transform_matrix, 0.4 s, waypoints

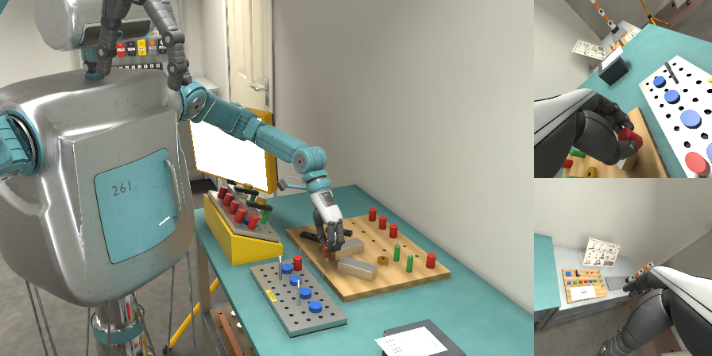R 452 -281 661, 0 0 -100, 100 0 0, 96, tips 15 -12 123, 21 106 124, 4 106 125. L 357 389 103, 0 1 -100, -89 45 0, 14, tips 15 -33 124, 25 -61 125, 7 -63 125. Base. Camera 896 -704 767, -51 78 -37, 84 54 -2
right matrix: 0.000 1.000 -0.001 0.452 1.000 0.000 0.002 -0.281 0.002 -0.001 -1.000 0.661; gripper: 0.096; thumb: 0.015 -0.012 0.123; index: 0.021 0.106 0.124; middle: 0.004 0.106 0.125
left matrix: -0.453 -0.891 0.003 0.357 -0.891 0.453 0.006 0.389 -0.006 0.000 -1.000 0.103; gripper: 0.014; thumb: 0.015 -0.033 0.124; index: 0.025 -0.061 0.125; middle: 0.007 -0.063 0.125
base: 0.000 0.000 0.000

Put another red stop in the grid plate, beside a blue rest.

right matrix: 0.000 1.000 0.000 0.452 1.000 0.000 0.002 -0.280 0.002 0.000 -1.000 0.661
left matrix: -0.607 -0.795 0.001 0.329 -0.795 0.607 0.004 0.334 -0.003 0.002 -1.000 0.070; gripper: 0.000; thumb: 0.018 -0.058 0.114; index: 0.022 -0.048 0.121; middle: 0.006 -0.052 0.120
